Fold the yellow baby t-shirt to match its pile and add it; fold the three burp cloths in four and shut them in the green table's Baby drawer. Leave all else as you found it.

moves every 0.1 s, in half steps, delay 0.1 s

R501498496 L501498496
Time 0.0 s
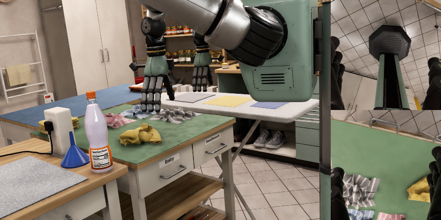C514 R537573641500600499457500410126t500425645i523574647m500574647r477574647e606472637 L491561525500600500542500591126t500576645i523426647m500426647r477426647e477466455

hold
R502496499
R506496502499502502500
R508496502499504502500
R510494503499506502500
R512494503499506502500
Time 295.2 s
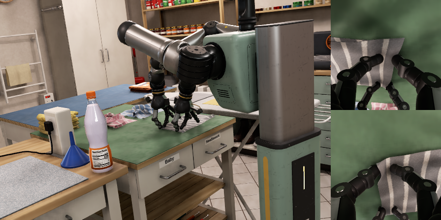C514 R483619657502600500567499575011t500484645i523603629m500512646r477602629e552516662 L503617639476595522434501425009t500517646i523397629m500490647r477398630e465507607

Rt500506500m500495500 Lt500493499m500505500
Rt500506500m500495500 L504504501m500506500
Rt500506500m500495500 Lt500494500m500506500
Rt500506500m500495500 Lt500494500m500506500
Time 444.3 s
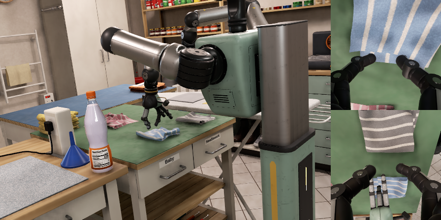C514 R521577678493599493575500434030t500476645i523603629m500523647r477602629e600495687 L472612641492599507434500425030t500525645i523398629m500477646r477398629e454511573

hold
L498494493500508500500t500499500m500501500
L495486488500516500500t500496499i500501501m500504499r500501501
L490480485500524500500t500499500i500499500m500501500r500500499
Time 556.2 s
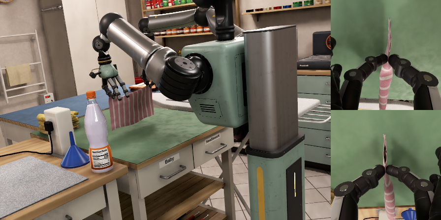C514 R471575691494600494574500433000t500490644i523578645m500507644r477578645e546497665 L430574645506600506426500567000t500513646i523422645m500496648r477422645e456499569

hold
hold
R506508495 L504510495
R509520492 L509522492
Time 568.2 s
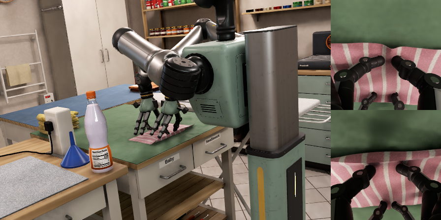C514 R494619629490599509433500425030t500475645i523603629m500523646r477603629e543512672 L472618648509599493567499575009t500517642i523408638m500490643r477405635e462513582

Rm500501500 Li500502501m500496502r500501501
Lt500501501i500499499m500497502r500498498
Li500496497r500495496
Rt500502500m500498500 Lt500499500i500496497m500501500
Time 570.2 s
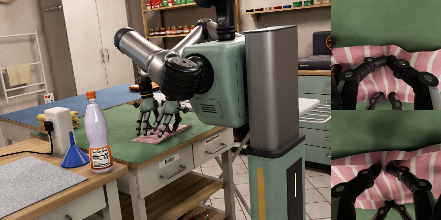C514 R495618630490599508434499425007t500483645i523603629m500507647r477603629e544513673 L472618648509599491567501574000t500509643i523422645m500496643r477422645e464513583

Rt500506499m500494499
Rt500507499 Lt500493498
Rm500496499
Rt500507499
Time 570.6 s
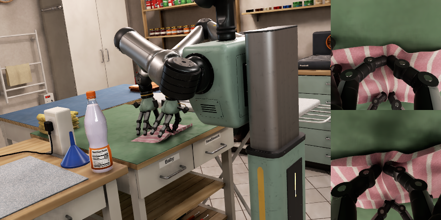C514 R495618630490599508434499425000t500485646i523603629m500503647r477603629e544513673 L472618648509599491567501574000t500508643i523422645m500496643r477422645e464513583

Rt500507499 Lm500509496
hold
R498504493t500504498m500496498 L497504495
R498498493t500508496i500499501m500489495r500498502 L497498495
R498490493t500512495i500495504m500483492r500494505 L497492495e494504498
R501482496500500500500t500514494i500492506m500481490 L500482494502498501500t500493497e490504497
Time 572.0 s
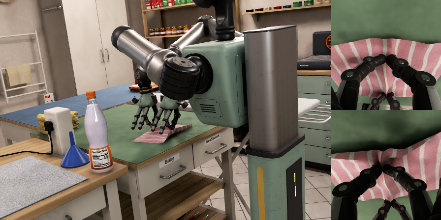C514 R494613629490599507434499425000t500486646i523587640m500502647r477591638e546509672 L472613647509599491566501575000t500509645i523399630m500493647r477399630e462511582

Rr500496503 Lt500488495i500506505m500517492r500506505
Rr500495503 Lt500493497i500506505m500509496r500506505
Rr500497502 Lt500497498i500502502m500505497r500503502
Rr500499500 Lt500508500i500498498m500493500r500498498
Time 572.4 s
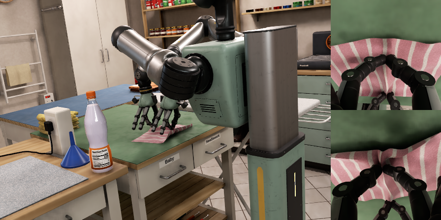C514 R494613629491599507434499425000t500486646i523585642m500502647r477587641e546509672 L472613647509599491566501575000t500508645i523404635m500495646r477404635e462511582

Rr500499500 Lt500516500i500494495m500483500r500494495
Lt500517500i500494495m500482501r500493494
Rr500498501
hold
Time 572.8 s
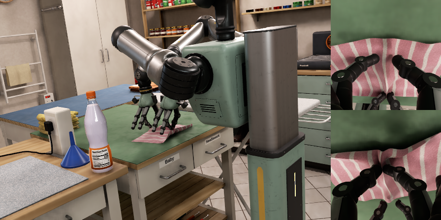C514 R494613629491599507434499425000t500486646i523585642m500502647r477586641e546509672 L472613647509599491566501575023t500521645i523398630m500480646r477399630e462511582

Lt500503500m500498500
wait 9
L501500498
L501502498
L501508498502500501500
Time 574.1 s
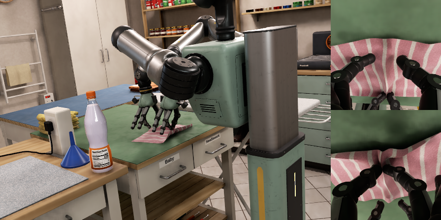C514 R494613629491599507434499425000t500486646i523585642m500502647r477585642e546509672 L472613647509599491566501575031t500525645i523397629m500476647r477397629e462511582

L501510498
L501510496502502501500
L501510496
L501508498
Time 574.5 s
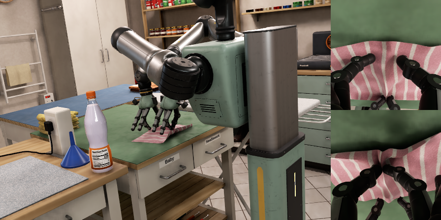C514 R494613629491599507434499425000t500486646i523585642m500502647r477585642e546509672 L472615647508599493567500574031t500525645i523397629m500476647r477397629e462513582

L501506498
R501498498 L501502498502500501500
hold
hold
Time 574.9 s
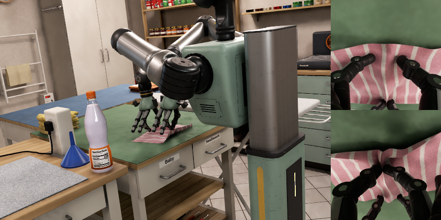C514 R494613629491599507434499425000t500486646i523585642m500502647r477585642e546509672 L472617647508599493567500574031t500525645i523397629m500476647r477397629e461513582

Lt500502500m500498500
L501502496
L501506496
L501508496
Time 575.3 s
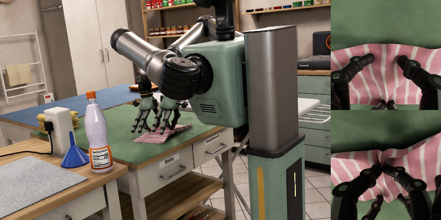C514 R494613629491599507434499425000t500486646i523585642m500502647r477585642e546509672 L472617647508599493567500574034t500527645i523397629m500475647r477397629e461513582

L501508498
L501508496
hold
L501508498t500501501
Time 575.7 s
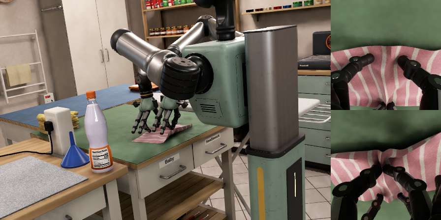C514 R494613629490599507434499425000t500486646i523585642m500502647r477585642e546509672 L472618647508599494567500575034t500527644i523397629m500475646r477397629e461514582

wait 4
Lt500499501m500501501
Lt500496500m500504500
L501506496498500501500
Lt500495500m500505500
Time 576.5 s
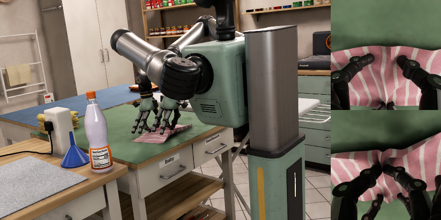C514 R494613629491599507434499425000t500486646i523585642m500502647r477585642e546509672 L472617647508599494567499574032t500525645i523397629m500476646r477397629e461514582

Lm500504500
Lt500496500m500504500
Lt500496500m500504500
L499508496498500501500t500496500m500504500
Lt500496500m500504500
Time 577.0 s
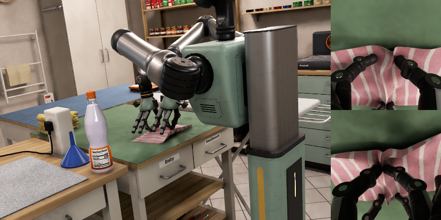C514 R494613629491599507434499425000t500486646i523585642m500502647r477585642e546509672 L472618648508599493567500574023t500521645i523397629m500481646r477397629e462514582

L499508496497500503500t500501500m500504500
Lm500504500
L498506493m500505500
hold
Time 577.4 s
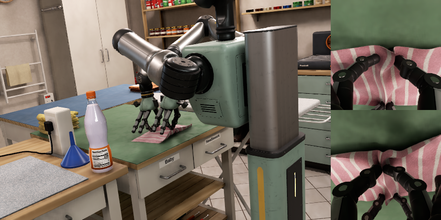C514 R494613629490599507434499425000t500486646i523585642m500502647r477585642e546509672 L472618648507599492567501574019t500521644i523397629m500485646r477397629e462514583

Lt500502501m500505500
L499508496m500505500
Lm500505500
Lm500505500
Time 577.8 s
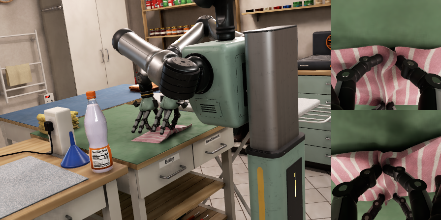C514 R494613629490599507434499425000t500486646i523585642m500502647r477585642e546509672 L472617647507599492567501574016t500522644i523397629m500489647r477397629e462514583

L501506496m500505500
Lm500505500
Lm500506500
Lm500506500
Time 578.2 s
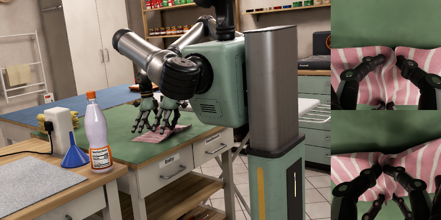C514 R494613629491599507434499425000t500486646i523585642m500502647r477585642e546509672 L472617647507599492567501574012t500522644i523397629m500493647r477397629e462514583

Lm500506500
Lt500498500m500504498r500500501
Lt500493498i500502502m500509495r500503503
Lt500489497i500506505m500514492r500506505
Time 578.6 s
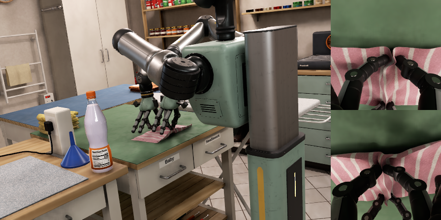C514 R494613629491599507434499425000t500486646i523585642m500502647r477585642e546509672 L472618648507599492567501574004t500521644i523398630m500500645r477398629e462514583

Li500508506m500513493r500506505
Rm500490495 Lt500490498i500507506m500513493r500506505
Rt500509497i500498501m500489495r500498501 Lt500490497i500506505m500515492r500506505
Ri500497501 Li500507505r500507505
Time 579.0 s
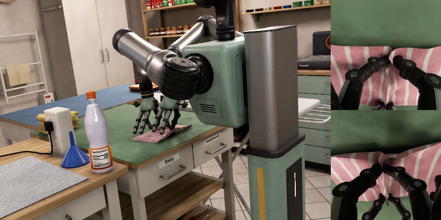C514 R494613629490599507434499425000t500486646i523584642m500502647r477584642e546509672 L472618648507599492567501574000t500519644i523405636m500501645r477405635e462514583

Ri500497502r500497502 Lr500507505
Lt500489496r500507504
R501496498i500498501r500498501 L497502495i500504502r500507504
R501494498 L497496495i500504502r500506503
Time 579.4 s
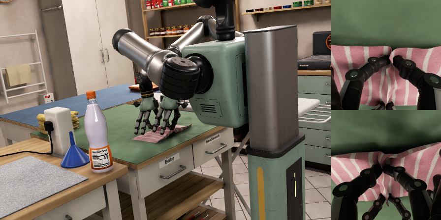C514 R494613629491599507434499425000t500486646i523582643m500503647r477582643e546509672 L472618648507599492567501574000t500519644i523412640m500501645r477412640e462514583

R501492498 L499488496i500505502r500506503
R501490496r500499500 L501480496500500500500i500505502r500506503
R501488496 L501476496501500498500i500505502r500505503
R501486498 L499476496i500505502r500504502
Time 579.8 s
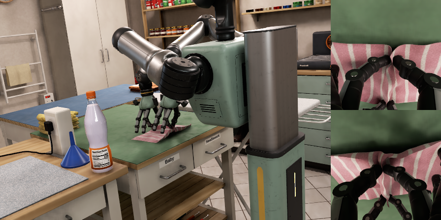C514 R494611629491599507434499425000t500486646i523580644m500503647r477580644e547508672 L472614647507599492567501574000t500519644i523419643m500501645r477420644e462512582

R499488498 L499476498i500504502
R499488498 L501476498r500501500
R501490498 L501478498r500501500
R502490499 L501482496501500498500
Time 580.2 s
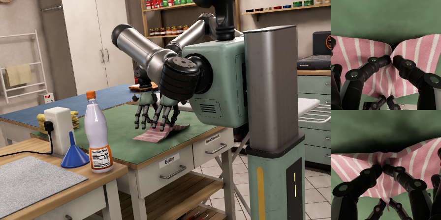C514 R494609629490599507434499425000t500486646i523580644m500503647r477580644e547507672 L472610647507599492567501574000t500519644i523422645m500501645r477422645e463510581

R501492498 L501484498
R501494498 L499488498
hold
hold
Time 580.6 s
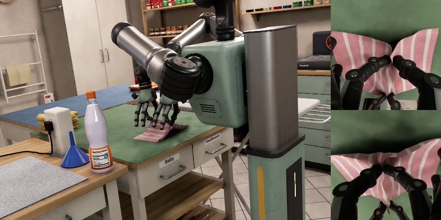C514 R494607629491599507434499425000t500486646i523580644m500503647r477580644e548506672 L472607647508599492567500574000t500519644i523422645m500501645r477423645e463508580

L501498496
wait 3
R501490496 L502490499
R499480496502502499500 L502480499
R499470496 L502470499
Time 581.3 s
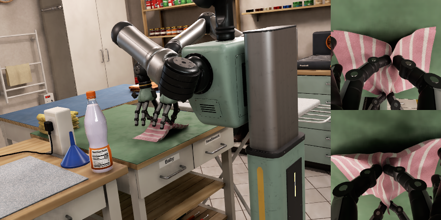C514 R494606629491599508434499425000t500486646i523580644m500503647r477580644e548506672 L472606647508599492567500574000t500519644i523422645m500501645r477423645e463507580

R500464494 L502464499
R500462494 L502460501498498499500
R499462496e512476493 L502462501
R499464498e515464485 L501462498
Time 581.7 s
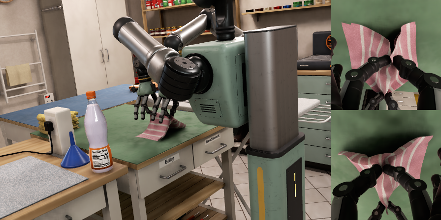C514 R494598628491599508433500426000t500486646i523580644m500503647r477580644e550500670 L472597648509599491566501575000t500519644i523422645m500501645r477423645e466503579

R499464498e516458480 L499462498501500498500
R499462496500498500500e515466484 L499462498501498498500
R499462496500494500500 L497462495500494500500
R496464499500492500500 L495464494500492500500
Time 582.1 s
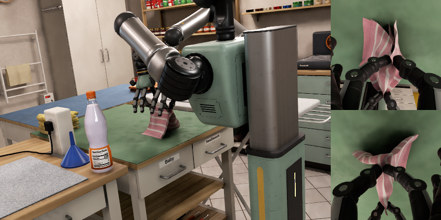C514 R494591628491599508434500425000t500486646i523580644m500503647r477580644e553494667 L472590648509599492565500576000t500519644i523422645m500501645r477423645e467500578

R496466501500492500500 L492464493500492500500
R496466501500492500500 L488468492500492500500
R496470499501492498500 L488472492500492500500
R496476499502494499500 L490476493500494500500
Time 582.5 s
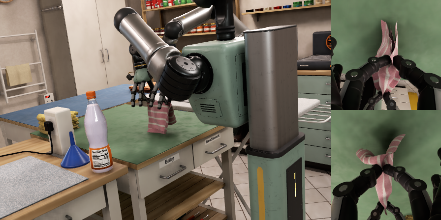C514 R493583629491599508439500420000t500486646i523580644m500503647r477580644e557490665 L470582647510599492560500580000t500519644i523422645m500501645r477423645e468495576

R496484499502496501500 L493482494500496500500
R499492498 L497490495
hold
hold
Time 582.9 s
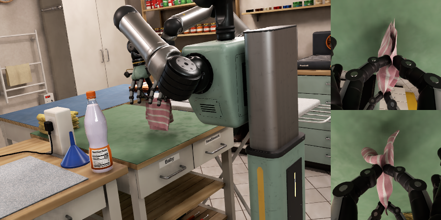C514 R492581629490599508441501419000t500486646i523580644m500503647r477580644e557489665 L468580647510599493558500581000t500519644i523422645m500501645r477423645e468494575

hold
hold
hold
hold
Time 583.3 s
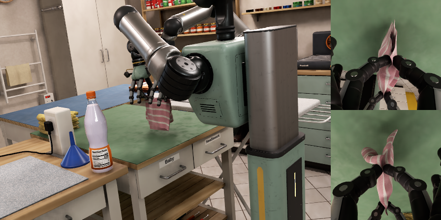C514 R492581629490599508441501419000t500486646i523580644m500503647r477580644e557489665 L468580647510599493558500581000t500519644i523422645m500501645r477423645e468494575

hold
hold
hold
hold
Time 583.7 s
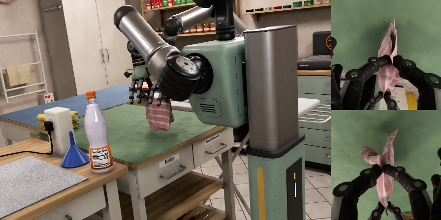C514 R492581629490599508441501419000t500486646i523580644m500503647r477580644e557489665 L468580647510599493558500581000t500519644i523422645m500501645r477423645e468494575

hold
hold
hold
hold
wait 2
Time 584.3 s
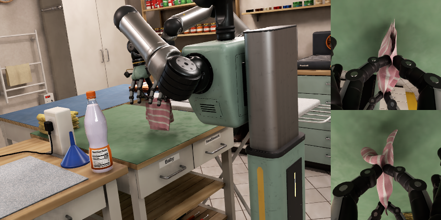C514 R492581629490599508441501419000t500486646i523580644m500503648r477580644e557489665 L469580647510599493558500581000t500519644i523422645m500501645r477423645e468494575

hold
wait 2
R498490499500492500500 L492492493500492500500
R491482502500484500500 L482484489500486500500
R486478504498478499500 L473478484502480501500
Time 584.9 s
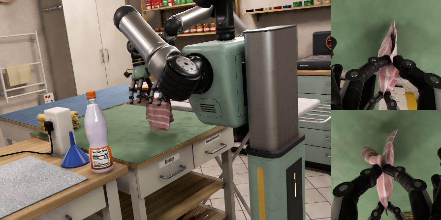C514 R492580630490599507444501417000t500486646i523580644m500503648r477580644e558488665 L467579646510599493555500583000t500519644i523422645m500501645r477423645e467494574

R481478507498474499500 L468478480502474501500
R479484508500470500500e504494495 L466484480500470500500
R479492508502470501500 L468492480500470500500
R478496510500470500500 L468496482500470500500
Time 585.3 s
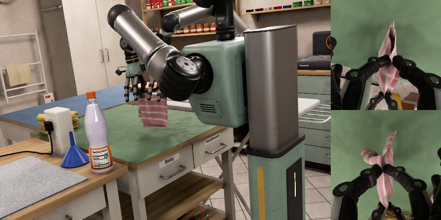C514 R487576632489599504463500407000t500486646i523580644m500503648r477580644e559487664 L460575643511599496537500593000t500519644i523422645m500501645r477423645e461493569

R478496510500472500500 L470496481499472502500
R478498512500472500500 L470498481499472502500
R476498512500470500500 L470498481500470500500m500516491e485496481
R476498512501470502500 L470498481500470500500
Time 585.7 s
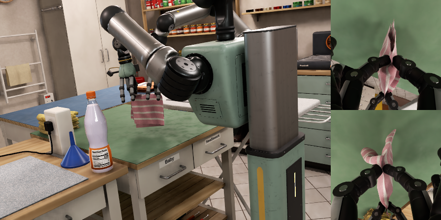C514 R482576634489599501484500401000t500486646i523580644m500503648r477580644e557488664 L453575639512599498516500599000t500519644i523422645m500501645r477423645e456493564

R474498511501472502500 L470496481500470500500
R474498511500472500500 L472498481500470500500
R469498512500470500500 L472498481500472500500
R468498511502470501500 L472498481500472500500
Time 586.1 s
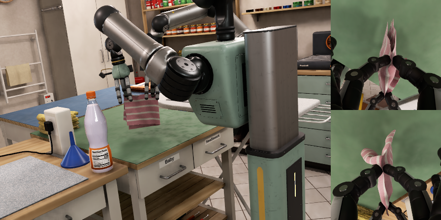C514 R477576637488599499504500400000t500486646i523580644m500503648r477580644e555488663 L447575636512599500496500600000t500519644i523422645m500501645r477423645e453494560

R468498511502472501500e475496485 L472498481500470500500
R465498513500470500500 L472500481500470500500e484502483
R465498513500470500500 L472500481500472500500e492496483
R463498512500470500500 L471498483499470502500
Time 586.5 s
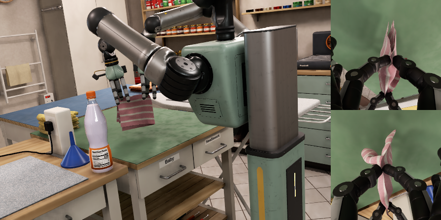C514 R468576640489599496529500404000t500486646i523580644m500503648r477580644e549488659 L440575632512599503471500596000t500519644i523422645m500501645r477423645e448494554

R463498514501472502500 L475498486499470502500
R463498514501472502500 L474498488500472500500
R461500514500472500500 L474498488500472500500
R461500514500476500500 L474498490500474500500
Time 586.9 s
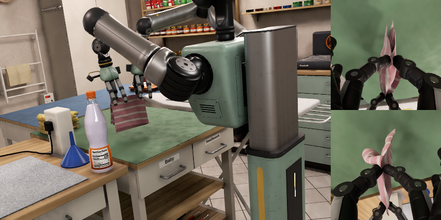C514 R460576643489599494547500412000t500486646i523580644m500503648r477580644e544488656 L434575629511599505453500588000t500519644i523422645m500501645r477423645e446495552

R461500514502478501500 L473500492502476501500
R460500516502476501500 L473502494500478500500
R458500515500476500500 L474500497500478500500
R461500514499480502500 L475500499499478502500
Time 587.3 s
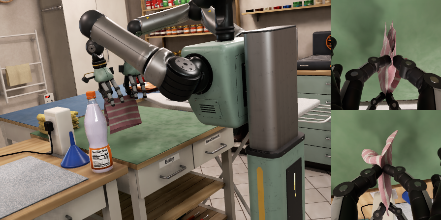C514 R450576647491599492565500424000t500486646i523580644m500503648r477580644e533491648 L427575628510599507436500577000t500519644i523422645m500501645r477423645e443497550

R465502513499482502500 L479502500499482502500
R474500509502486501500 L485502500500486500500
R484500506502490501500 L492500500500490500500
R493498502 L496498499
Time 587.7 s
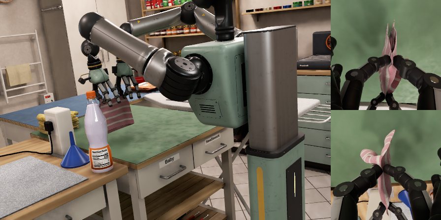C514 R442577650492599491574500433000t500486646i523580644m500503648r477580644e527494643 L422576628508599508426501568000t500519644i523422645m500501645r477423645e442498551

R500498500
hold
hold
L502498499500498500500
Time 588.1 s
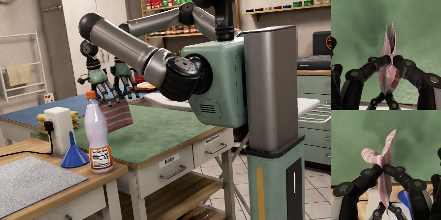C514 R441576650492599491575500434000t500486646i523580644m500503648r477580644e526494643 L422576628508599509426500567000t500519644i523422645m500501645r477423645e442498551

hold
R504500501
R506500502
R506500502
